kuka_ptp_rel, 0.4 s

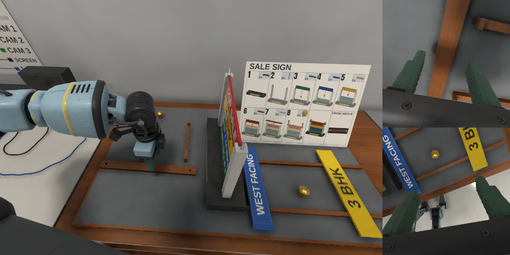R joints 127 62 -73 118 -83 104 -124, 450 -298 341, 21 0 -98, 2 -100 0, 76. L joints 109 47 -98 109 -99 79 -17, 470 222 75, 0 0 -100, 99 17 0, 55. Torso joints 412. Base. Head 15 46. Camera 188 21 560, 67 18 -72, 26 -97 0

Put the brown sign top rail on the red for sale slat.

L: PTP_REL {A1 -2.23, A2 -0.63, A3 -0.76, A4 -1.26, A5 -2.07, A6 -1.87, A7 -0.07}
